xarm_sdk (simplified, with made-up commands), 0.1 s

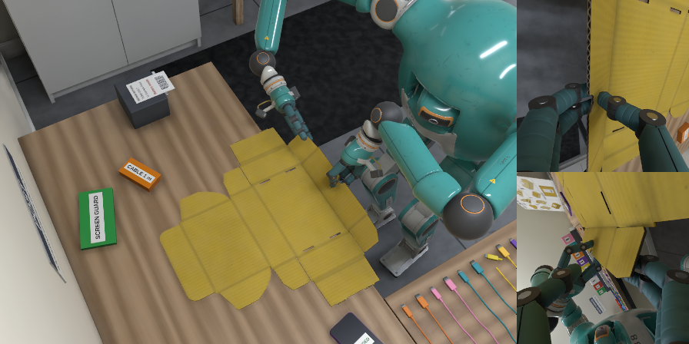R 424 -157 58, 10 94 -34, -43 -26 -86, 50, tips 0 -34 145, 12 33 146, -12 33 146. L 444 -8 38, 46 -7 -88, 88 -10 47, 0, tips 0 1 142, 12 -13 145, -12 -13 145. Base. Camera 1042 440 1199, -33 -43 -84, -81 59 2
right.set_servo_cartesian([424.3, -156.5, 57.8, -111.3, 22.3, -14.3])
right.set_gripper_position(338)
right.move_thumb(0.0, -34.3, 145.2)
right.move_index(11.5, 32.9, 146.2)
right.move_middle(-11.5, 32.9, 146.4)
left.set_servo_cartesian([443.9, -7.7, 38.0, 152.0, 0.5, 83.0])
left.set_gripper_position(0)
left.move_thumb(0.0, 0.8, 141.8)
left.move_index(11.5, -13.0, 144.7)
left.move_middle(-11.5, -13.3, 144.8)
base.move(0.0, 0.0, 0.0)

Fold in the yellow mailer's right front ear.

right.set_servo_cartesian([435.5, -156.6, 67.8, -111.3, 22.3, -13.8])
right.set_gripper_position(335)
right.move_thumb(0.0, -34.3, 145.3)
right.move_index(11.5, 33.1, 146.1)
right.move_middle(-11.5, 33.0, 146.3)
left.set_servo_cartesian([443.9, -7.6, 37.8, 152.1, 0.5, 83.0])
left.move_thumb(0.0, -18.2, 129.6)
left.move_index(11.5, 4.8, 136.8)
left.move_middle(-11.5, 4.4, 136.9)
